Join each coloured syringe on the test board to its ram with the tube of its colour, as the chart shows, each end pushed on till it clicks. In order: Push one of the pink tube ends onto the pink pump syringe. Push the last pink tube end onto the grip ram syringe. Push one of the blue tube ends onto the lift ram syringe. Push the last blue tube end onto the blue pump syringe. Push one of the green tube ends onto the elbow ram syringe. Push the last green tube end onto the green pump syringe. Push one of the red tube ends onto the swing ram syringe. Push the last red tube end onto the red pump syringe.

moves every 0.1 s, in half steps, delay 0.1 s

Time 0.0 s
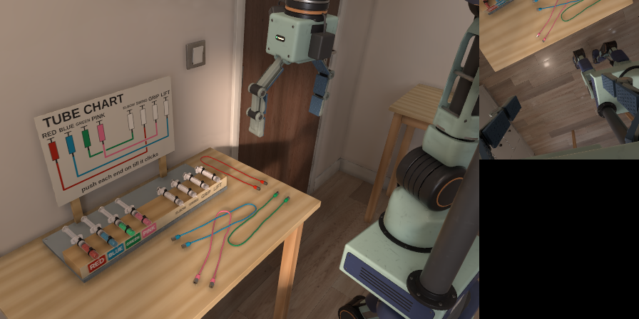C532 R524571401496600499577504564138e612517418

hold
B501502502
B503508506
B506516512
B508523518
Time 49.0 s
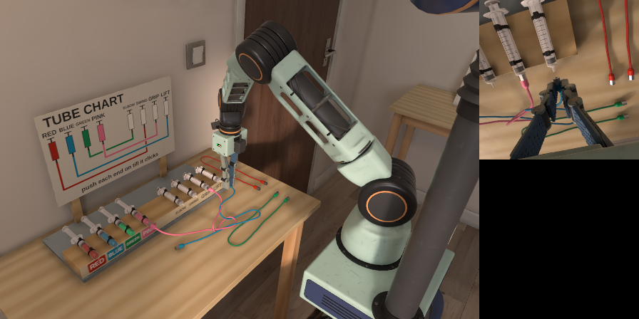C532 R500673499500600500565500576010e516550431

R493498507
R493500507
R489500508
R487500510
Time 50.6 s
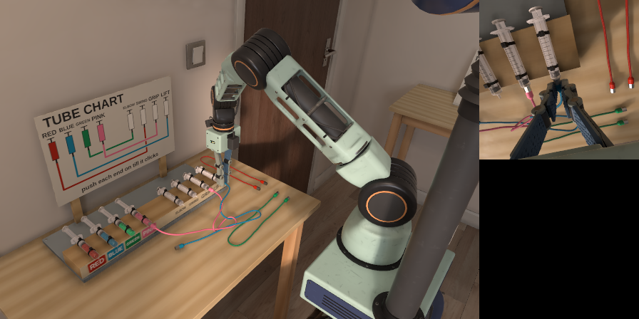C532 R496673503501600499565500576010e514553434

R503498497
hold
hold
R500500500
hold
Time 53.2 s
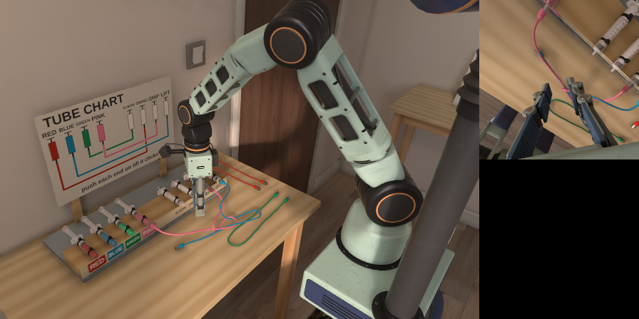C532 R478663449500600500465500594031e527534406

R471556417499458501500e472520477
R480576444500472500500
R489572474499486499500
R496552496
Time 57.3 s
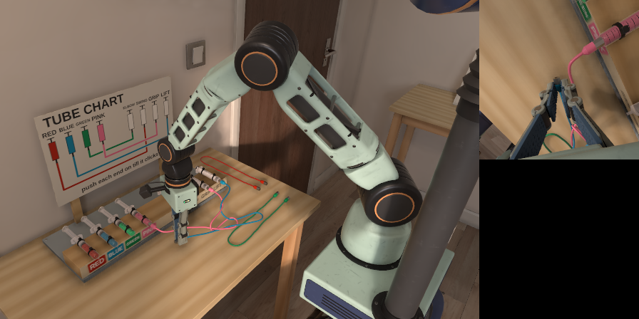C532 R468677444499600500453499588010e517542407

R458418460500580497500
R438452441500586497500e489512430
R425482428500590497500e472532427
R419498425500590500500e465546431
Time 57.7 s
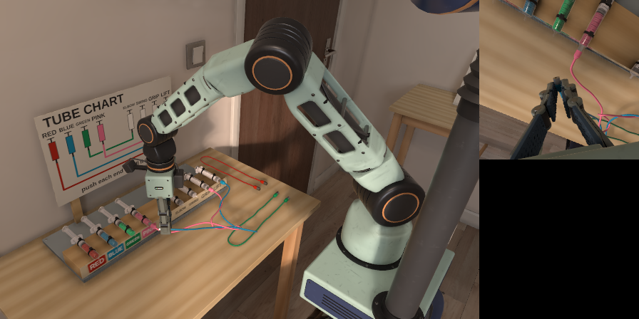C532 R456664432500600500514500599010e516543393

R412518437500584500500
R410534453500576500500
R430542482500550500500
R455540505500524503500
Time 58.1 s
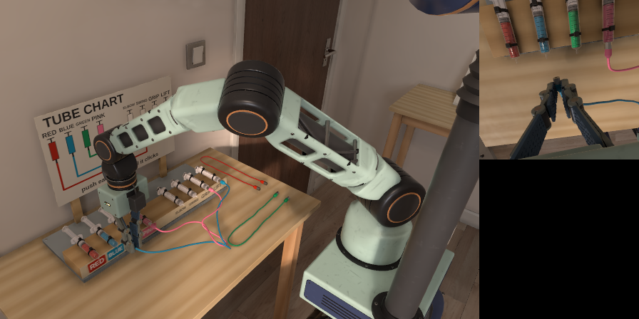C532 R439670422501600501561499579010e506558385

R479524512499510504500
hold
hold
hold
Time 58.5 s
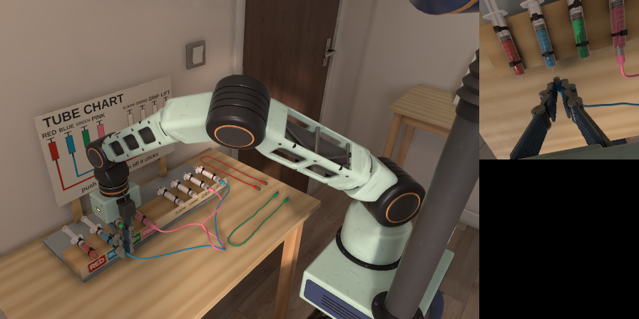C532 R436673424499600500565500576010e503560387

hold
R496502501
R491502503
R490502504
R493500507
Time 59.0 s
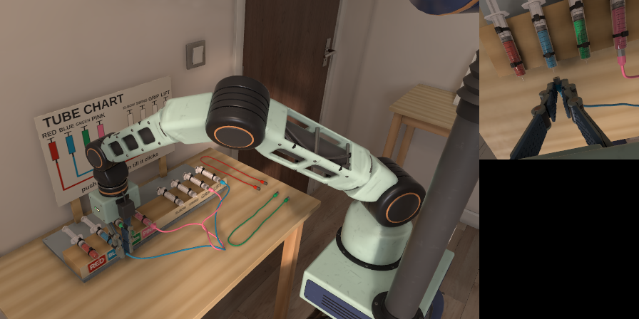C532 R435673424500600500565500576010e503562387

R490500510
R488500511
R493500507
hold
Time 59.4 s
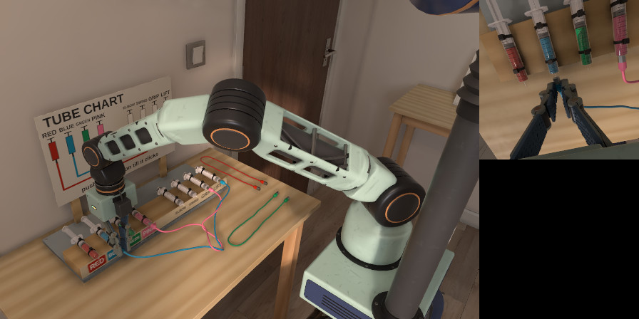C532 R433673426500600500565500576010e502563389

hold
R490500507
R484500512
R481500515
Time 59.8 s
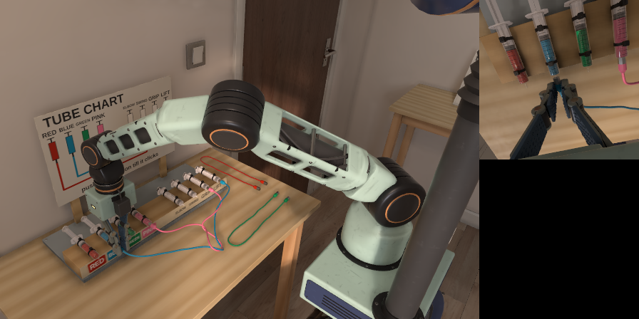C532 R433673426501600499565500576010e501564390

R480500517
hold
hold
R494500503
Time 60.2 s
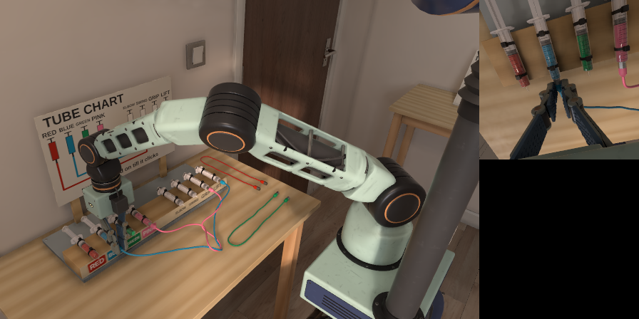C532 R432673427501600499565500576010e500565391

R503500497
R503500497
R503500497
hold
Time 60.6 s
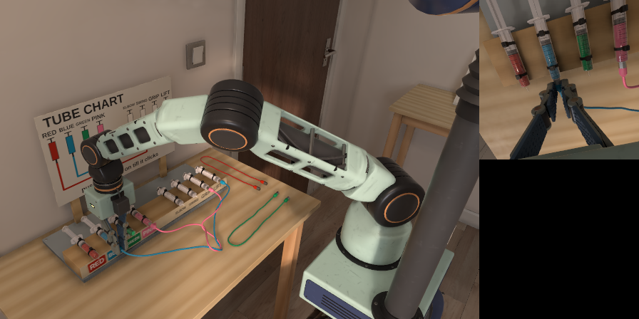C532 R432673427499600500565500576010e501563390

hold
R503500497499500499521
hold
hold
hold
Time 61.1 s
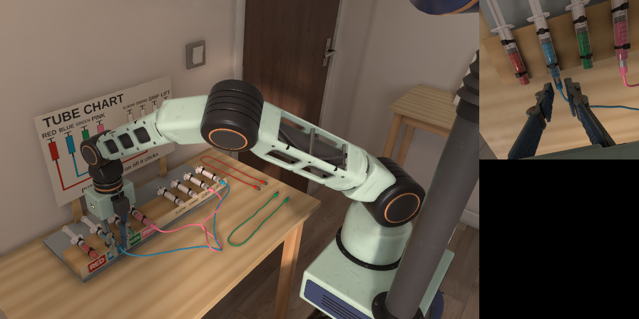C532 R432673427500600500565500576032e501564390

hold
hold
R500486500
R504460499500502500500
R524442508501508501500e526460486
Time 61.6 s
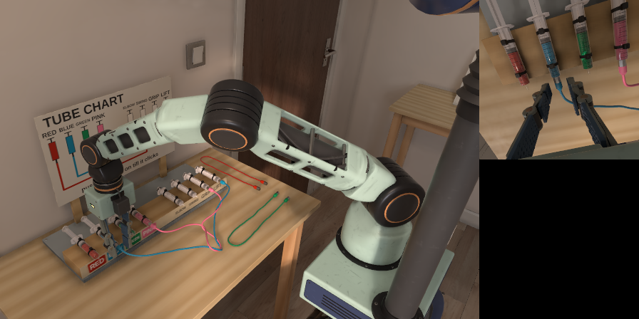C532 R432671427500600500565500576031e502561389

R556440527501516499500
R583456545500524500500
R596480560500530500500
R603498564499532499500
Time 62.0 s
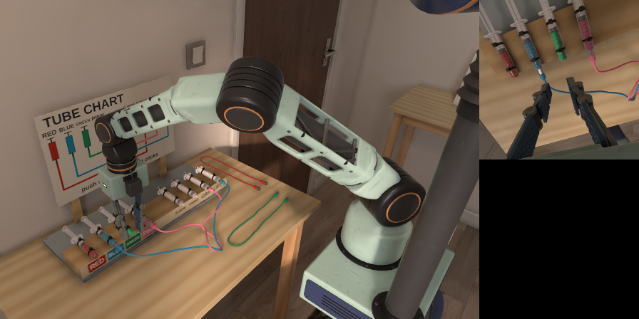C532 R445661434499600500575501566031e511549389

R605504566500534497500e527468513
R605504566500538497500
R601504564501540499500
R603504567501540499500
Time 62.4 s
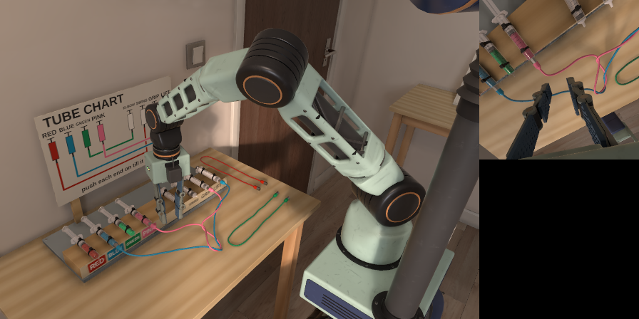C532 R468661448499600500590501544031e518542394

R605502566500542497500e516482526
R605502566500544497500e512488527
R602502566500544497500e511490531
R603504567500544500500e508492537
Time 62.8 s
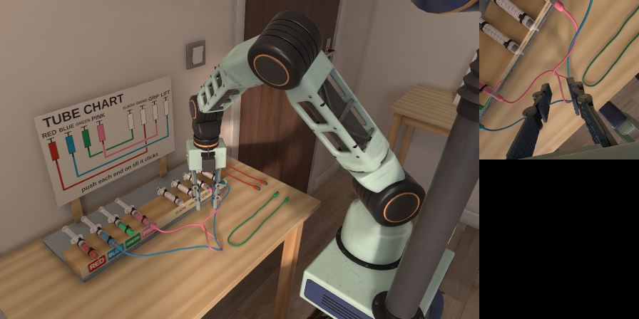C532 R491662462499600500599501513031e521538400

R603504567500542500500
R603502567500542497500
R603502567500542497500
R603504567501538499500
